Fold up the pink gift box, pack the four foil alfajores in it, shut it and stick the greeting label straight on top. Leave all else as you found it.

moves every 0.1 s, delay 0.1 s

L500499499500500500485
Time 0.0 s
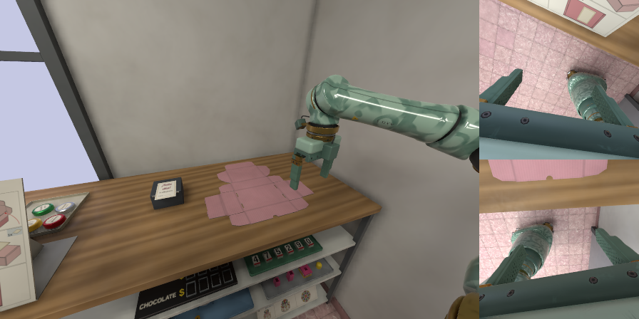C527 R554564344500600500588500548110e615526307 L361560262500600499588500547110e433500254

L504496496
R500499499 L509490491500500500467
L516482485
L523474479500500500484
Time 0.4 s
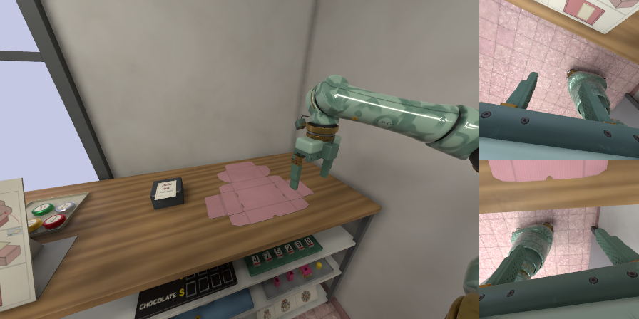C527 R554564344500600500588500548110e615526307 L364558260500600500588500547065e435498253

L523475478
L519480482e518485489
L511488489
L504494495
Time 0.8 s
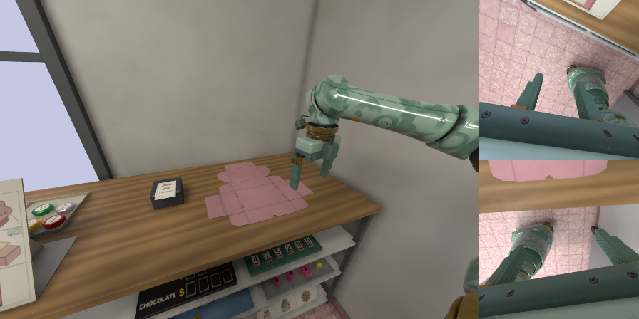C527 R554564344500600500588500548110e614526307 L372548252499600500588501547050e444492250

hold
hold
L499499499
L493496498498502503500
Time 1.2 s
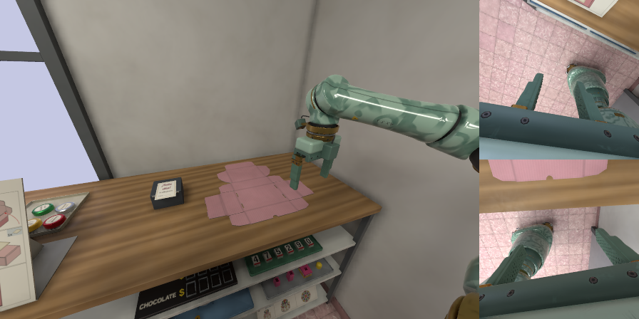C527 R554564344500600500588500548110e614526307 L373548252500600499588501547050e445491249

L484492497496504507500
L474486496494506512500
L467482494492507515500
L464480493491508516500e493503502
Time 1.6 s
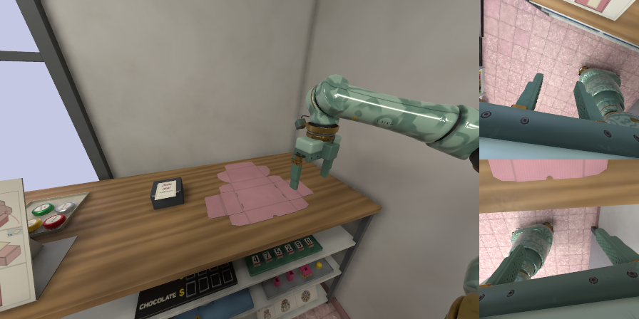C527 R554564344500600500588500548110e614526307 L364543250487599493590515541050e444492250

L463479493490508516500
L463478493490508516500
L463479493489508516500
L463478493488508516500
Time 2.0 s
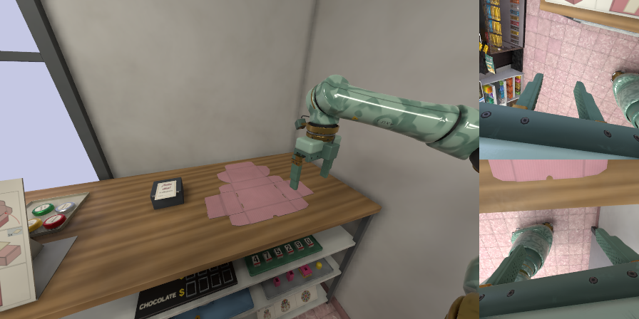C527 R554564344500600500588500548110e614526307 L349534247464592482588539527050e440494251

L463478494488507516500e489506503
L464477495488507516500
L465477497487508515500
L467477501486510515500
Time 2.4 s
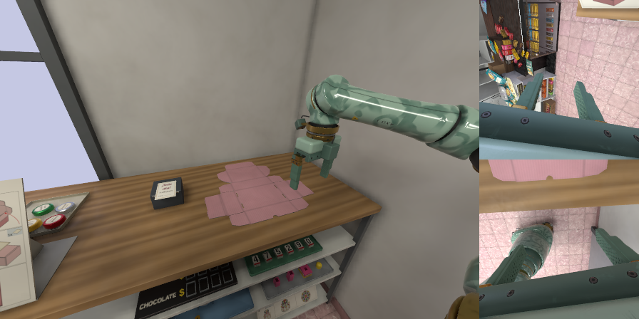C527 R554564344500600500588500548110e614526307 L333525245443577472579561509050e436497252

L470477506486511515500
L474477511486512514500
L477477515486512514500
L480478520485513514500
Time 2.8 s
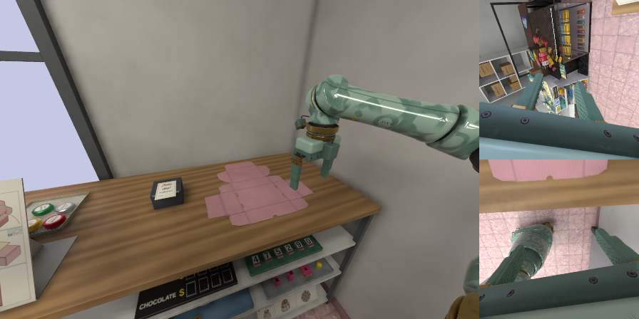C527 R554564344500600500588500548110e614526307 L321516248425558468565574483050e432501254

L483479524484514513500
L486479527483513513500e500509507
L487479527482512513500
L488479528481511513500
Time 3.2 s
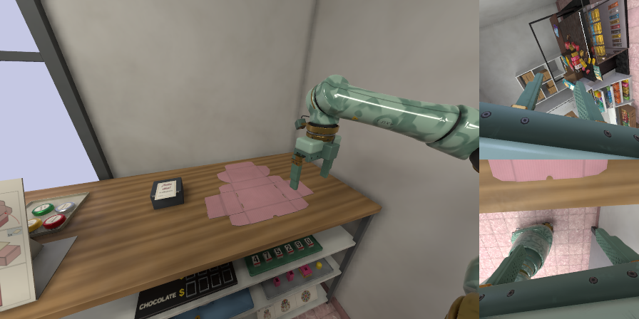C527 R554564344500600500588500548110e614526307 L314507259411535472545577454050e431505257

L488479528481510513500
L488480528481509513500
L488479527481508514500
L489479528480506514500
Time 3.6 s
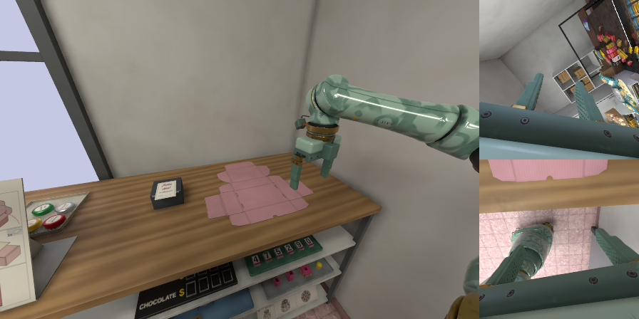C527 R554564344500600500588500548110e614526307 L309498271403511479523566428050e429511260

L490480527481504514500
L491484522484503512500
L494488516488502509500
L497493508494501505500
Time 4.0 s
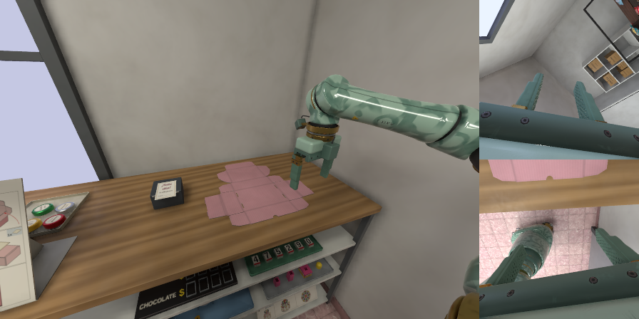C527 R554564344500600500588500548110e615526307 L305491281402489484509548413050e422520261

hold
L500499500500500501500
hold
hold
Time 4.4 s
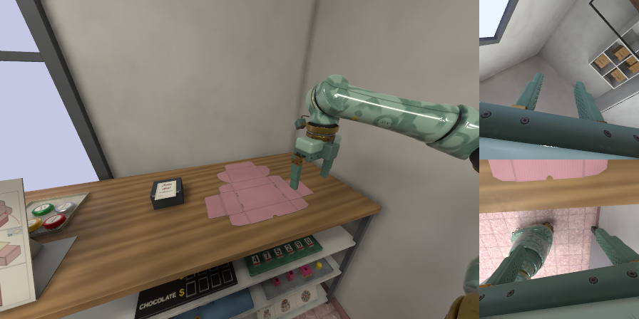C527 R554564344500600500588500548110e614526307 L304490283402486485507545411050e419522261

hold
hold
L501499498
hold
hold
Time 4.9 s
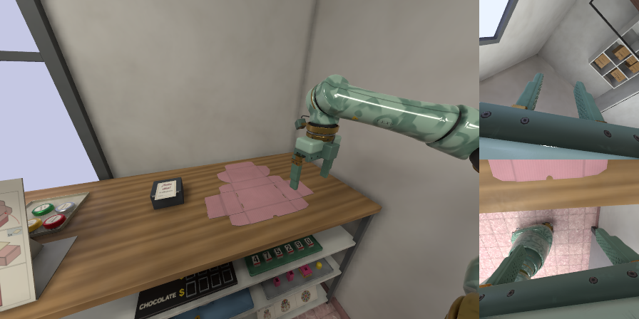C527 R554564344500600500588500548110e614526307 L304489282402486485507545411050e419522261

hold
L500498499
L499496497501500501500
L498493493502500502500
L496489490503500504500
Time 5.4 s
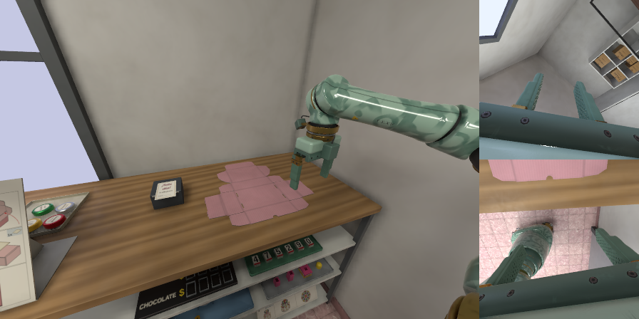C527 R554564344500600500588500548110e614526307 L304488282402485485507546411050e419522261

L495483486504500506500
L494477484505501508500
Re500500500 L495472482506502510500e489505496
L497467481507502512500e487508495
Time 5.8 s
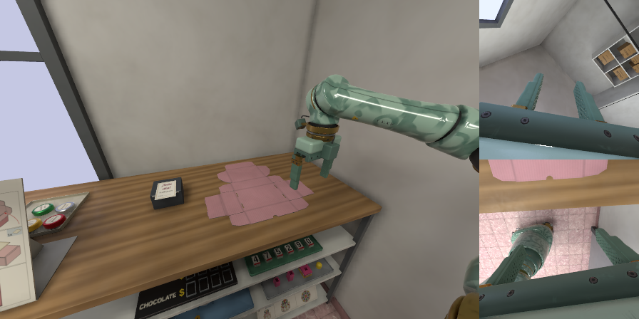C527 R554564344500600500588500548110e614526307 L302481276404477484501552415050e417521259

L500463482507503514500e487508494
L503459485506505516500e485506494
L508454489505507518500e486509492
L513454494504509519500e484511492
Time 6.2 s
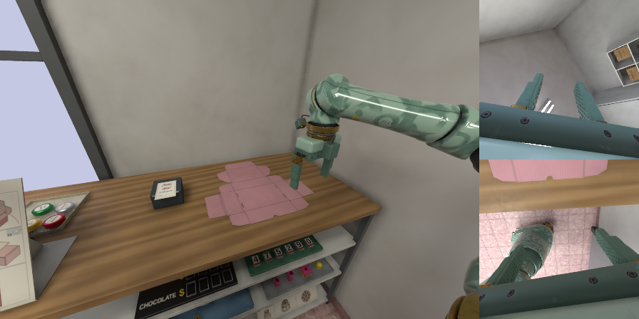C527 R554564344500600500588500548110e615526307 L302464269410459486485559420050e411524257

L518454503502511520500e485511491
L523457512500514520500e484511491
L529461523497516519500e486512491
L534468533494518519500e485514490
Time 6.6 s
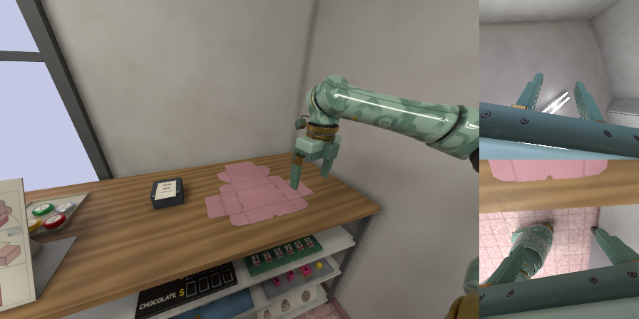C527 R554564344500600500588500548110e615526307 L310446272423436500456552427050e405528253

L537477543492520518500e484514489
L538490551489521515500e484516490
L538503559486522512500
L538515563484523510500e485515487
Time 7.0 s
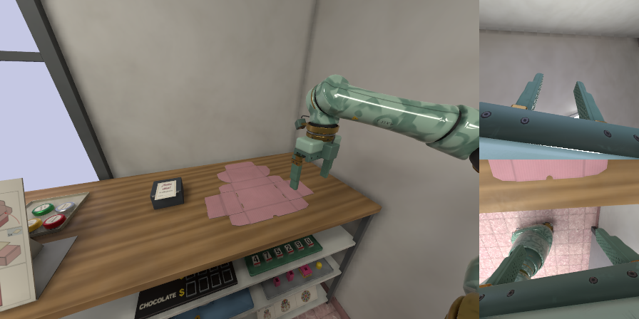C527 R554564344500600500588500548110e615526307 L325439291444422528427530438050e399533249

L536528564482523508500e484516485
L531542563481522505500e485515485
L529551560480521502500e489515489
L525558554480519499500e490514489
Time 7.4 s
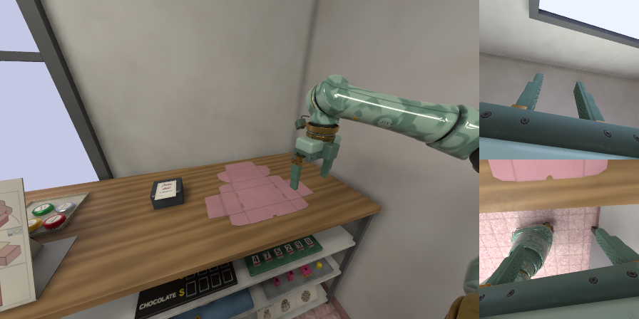C527 R554564344500600500588500548110e615526307 L338452318465430562409510460050e394539245

L521563547480517497500e490513488
L517564539481515496500e491511489
L513563532482514495500e493510490
L511557524484512495500e494508492
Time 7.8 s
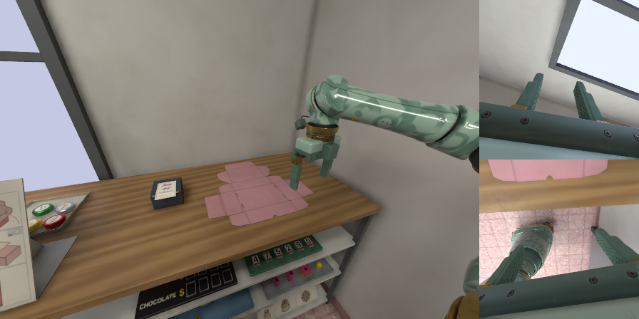C527 R554564344500600500588500548110e615526307 L346478338479452585402507480050e390545240

L508551518486509495500e495507492
L506541512489506495500e495505494
L504532508492505496500e497504495
L503520505495503498500e498502497
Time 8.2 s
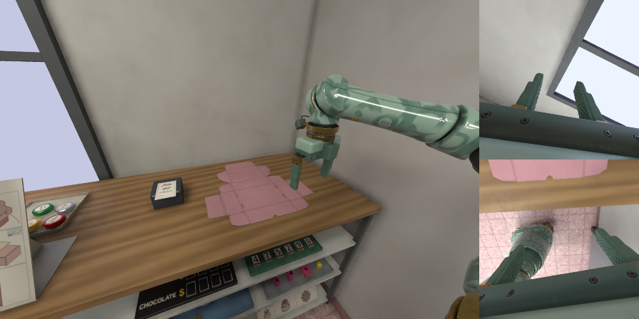C527 R554564344500600500588500548110e615526307 L349498345487469594401512490050e388548237

L502509502497502499500e500501499
L501502500
hold
hold
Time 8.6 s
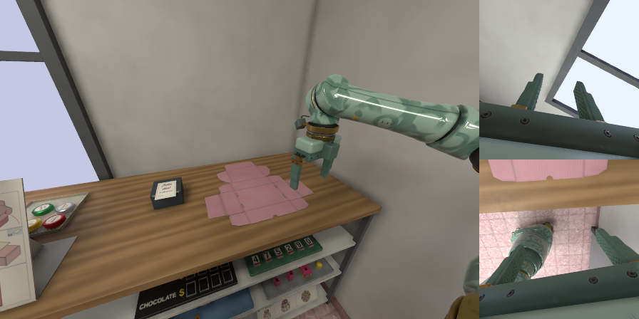C527 R554564344500600500588500548110e614526307 L349502346489473596401513492050e388548237

L512501505497502504500
L525504511495505508500
L540507516492509513500
L550511519489512517500
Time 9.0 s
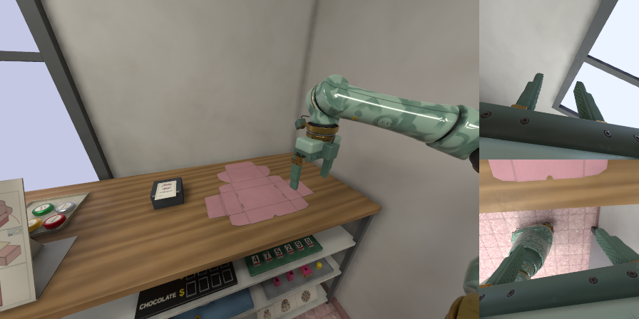C527 R554564344500600500588500548110e614526307 L356504350496477597400505497050e388548238

L555513519488513519500
L556515516488514520500
L557519512489515521500
L557521509489516521500
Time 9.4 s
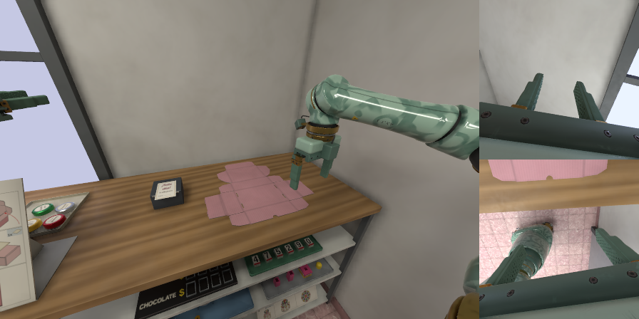C527 R554564344500600500588500548110e614526307 L379510358518497598404478517050e392545243

L555523506489516522500
L554525502489517523500
L551526498490518523500
L546527495491518522500e510491510
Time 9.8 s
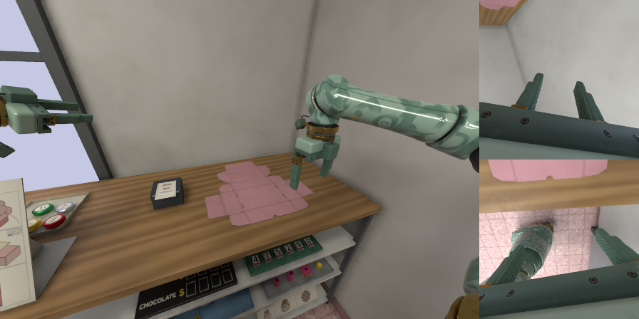C527 R554564344500600500588500548110e614526307 L403520361538522590423454543050e396543248

L536523495492515518500
L525517495494510512500
L513509496497506506500
hold
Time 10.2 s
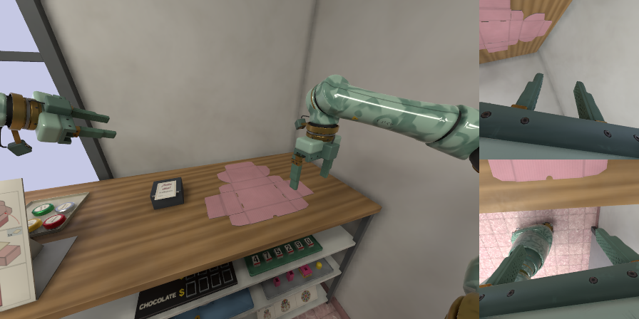C527 R554564344500600500588500548110e614526307 L416530359546540579444444561050e400540251

hold
hold
hold
B501500499
B503499497
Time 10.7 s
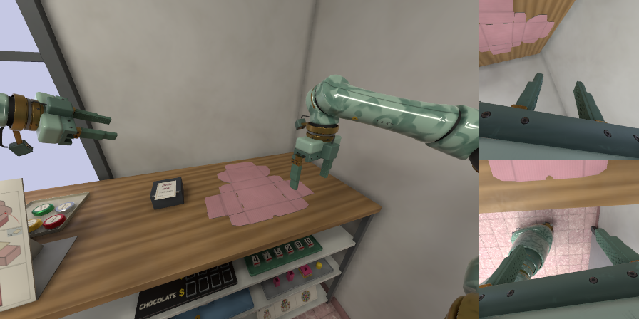C527 R554564344500600500588500548110e614526307 L417530359547541578445444562050e400540252

B506498494
B509497491
B511496489
B513496487
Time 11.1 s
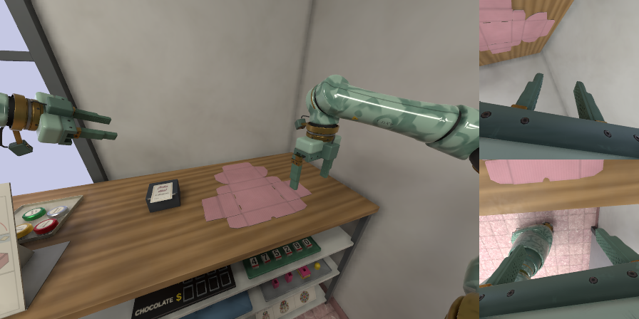C527 R554564344500600500588500548110e614526307 L417530359547541578445444562050e400540251

B516495485
B518494483
B519494482
B520493480
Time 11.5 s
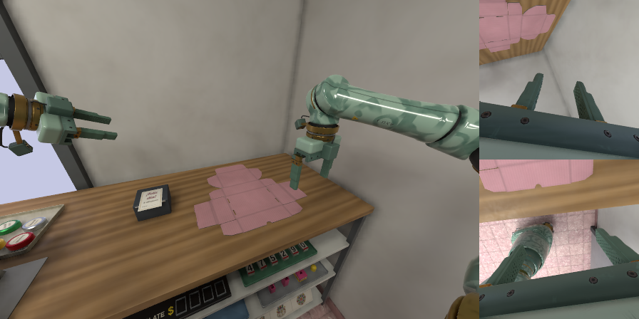C527 R554564344500600500588500548110e614526307 L417530359547541578445444562050e400540250

B522492478
B523492477
B524492477
B525492476
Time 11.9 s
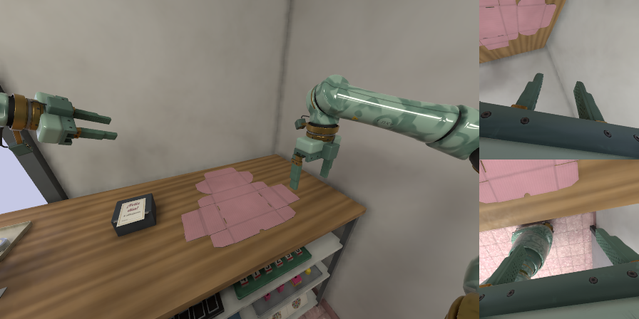C527 R554564344500600500588500548110e614526307 L417530359547541578445444562050e400540249

B525492476
B525492476
B525492476
B524492476
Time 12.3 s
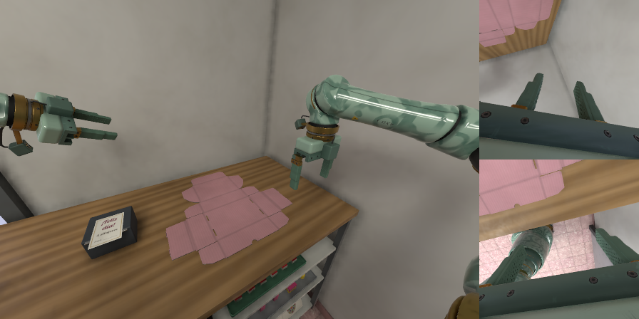C527 R554564344500600500588500548110e614526307 L417530359547541578445444562050e400540249

B523492477
B522492478
B521493480
B520494481
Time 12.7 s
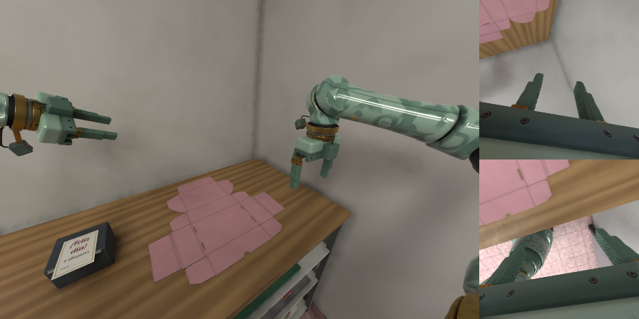C527 R554564344500600500588500548110e614526307 L417530359547541578445444562050e400540250

B518494482
B516494484
B514495487
B512496489
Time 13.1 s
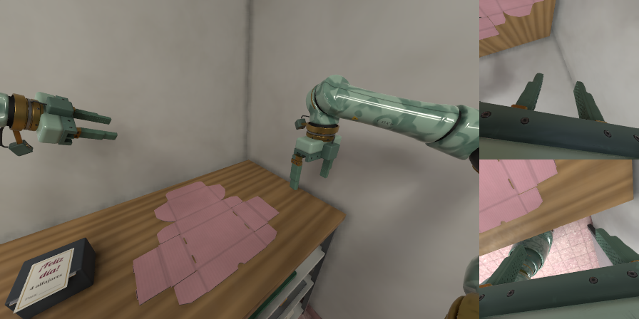C527 R554564344500600500588500548110e614526307 L417530359547541578445444562050e400540250

B509497491
B507498493
B504499496
hold
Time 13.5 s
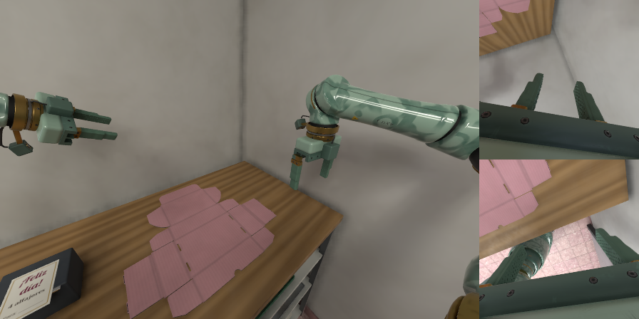C527 R554564344500600500588500548110e614526307 L417530359547541578445444562050e400540251

hold
hold
hold
hold
R493505505500499500495 L503509496499502505500
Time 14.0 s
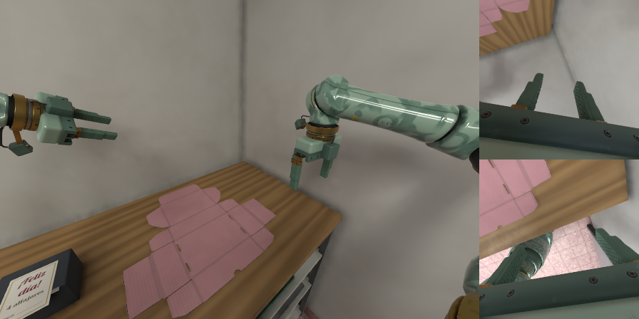C527 R554564344500600500588500548110e614526307 L417530359547541578445444562050e400540252

R484511510500498501487e488501512 L506519492498505511500
R474519517499498501500e481501518 L509532489496508517500
R467524522499497501491 L511540486494510522500
R464526525500497501500 L513544484494512524500
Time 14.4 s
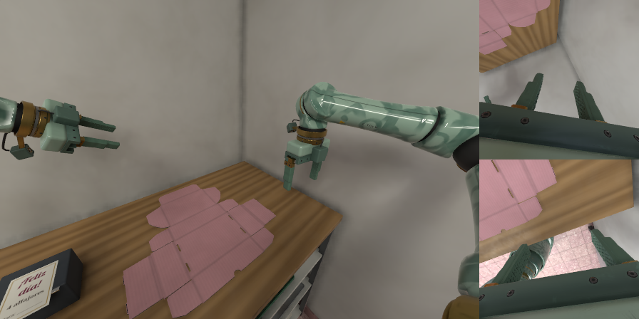C527 R548569348499600499587501550097e609526312 L419538357545550574458439567050e399542251

R463526525500497502492 L513544483493514523500
R463526525500496502500 L513544483492515522500
R463526525500496502491 L513543483492516521500
R464526525500497502500 L512543483492517520500
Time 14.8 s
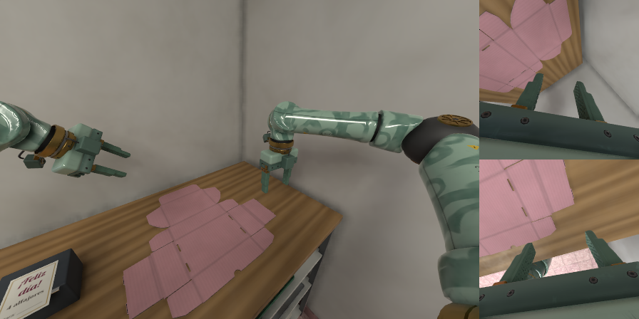C527 R532580359498600497584503554080e595527322 L425557350537571560494438578050e398545250

R463526525501497502492 L512542483491518519500
R463526525501496502500 L513542483490519519500
R463526525500496502491 L513542483489519518500
R463526525500497502500 L513542482489520516500
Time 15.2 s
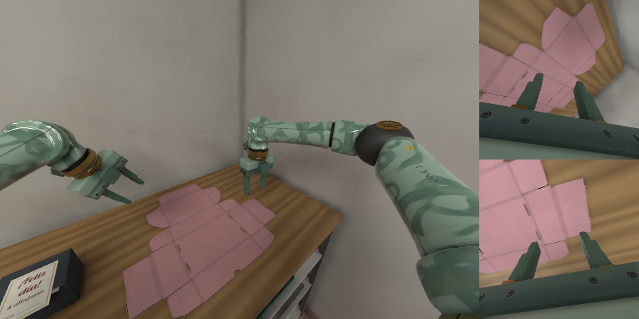C527 R517592369497600496581505558063e577532329 L430575343527587541531452582050e401548253

R464526524501497502496 L512541482489520515500
R471521520501497502500 L512541482488521514500
R479514515 L512539483487520512500
R489507508 L510531486489517509500
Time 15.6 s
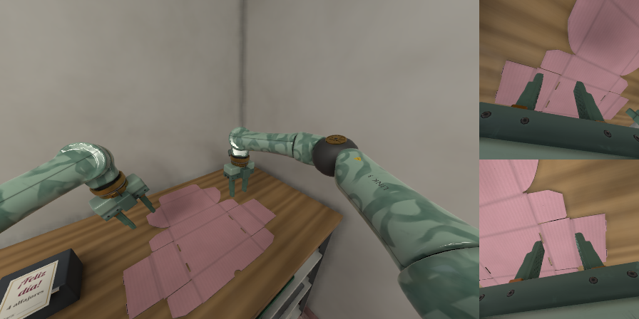C527 R503602379495600494578508562050e558540332 L435594336514597519563476574050e406552257

L507522489492512506500
L504511494496506503500
hold
L500500499
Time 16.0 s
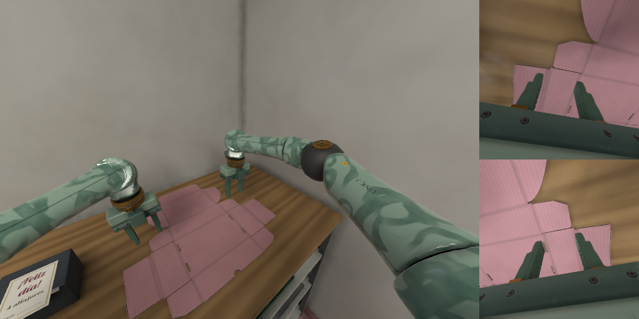C527 R499604381494600495578508562050e553542332 L438604332507600505577492563050e411555261

L500500499500500500500
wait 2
L500499500
hold
L501499500
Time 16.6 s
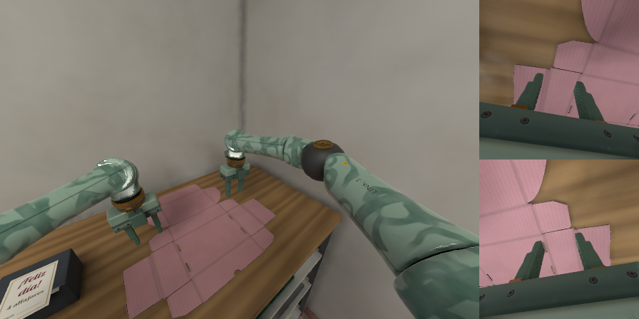C527 R499604381494600495578508562050e553542332 L438604332507600505578492563050e411555261

L501499500
hold
R500499499
R500502500 L499502501
R500508502 L499508504
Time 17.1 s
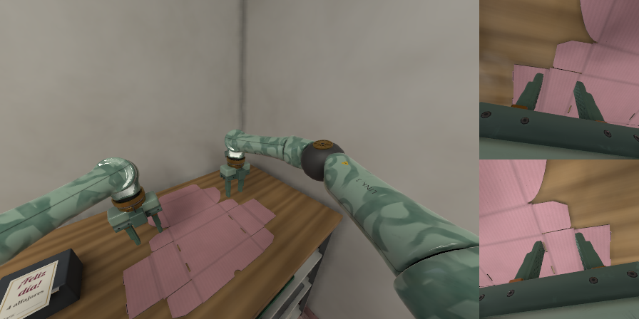C527 R499604381494600495578508562050e553542332 L438604332507600505578492563050e411555261

R498516505 L498516507
R497524508 L498523510500499500500
R496528508500501500500 L498526511
R497528506 L498527509
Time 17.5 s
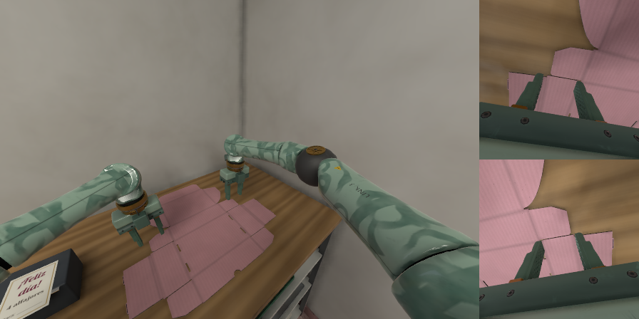C527 R499611383494600495578508562050e549547332 L437611335507600505577492563050e415558263

R498523502 L500523505
R499516500 L501517502
R500508500 L500509500
hold
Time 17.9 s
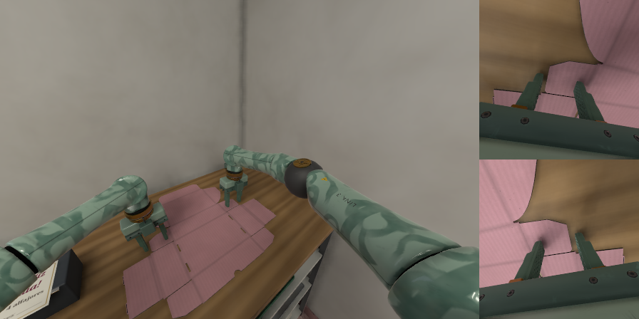C527 R498621385494600495578508561050e544554330 L437620338507600504577492563050e419563264

R500504499
L501504500
hold
R499502499 L502503501
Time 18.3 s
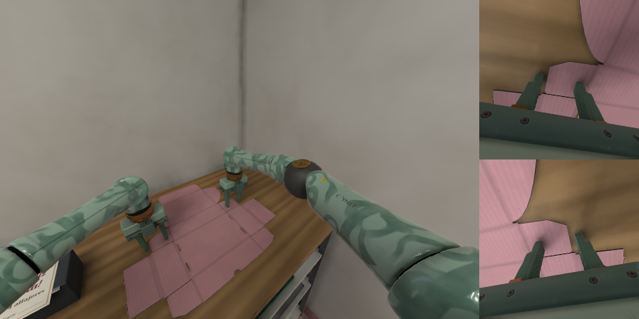C527 R498621385494600496578507562050e544554331 L437620338506600505577493563050e419563265

R496501497 L504502503
R494500495 L506501504
R493500495 L507501505
R496497496e500494500 L506498505
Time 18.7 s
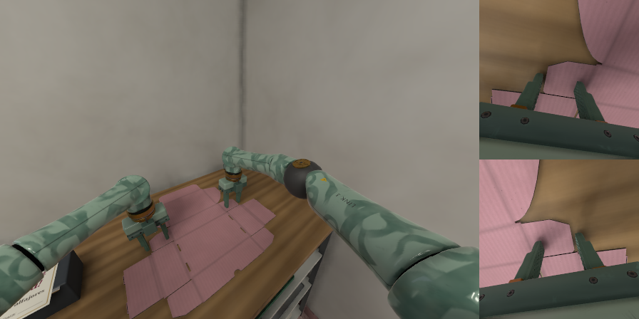C527 R497621384495600496579507561050e544553331 L438620339505600504577493563051e421563266

R497492497499500501500e502492501 L505493503
R495485496499500503500e507490502 L506486503503500498500
R493482494500500505500e512489503 L507481504505499499500
R489478491501500506500 L511477506506499500500
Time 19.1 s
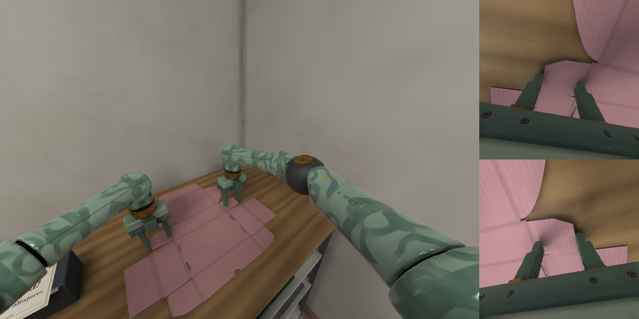C527 R496618383494600496579507561051e545550331 L439618339506600505577493563051e421562265

R485478488501500506500 L515477509506500500500
R481481485501500507500 L519480513506500499500
R477485482501500507500 L523484517507499499500
R474491480500500507500 L526491520507499499500
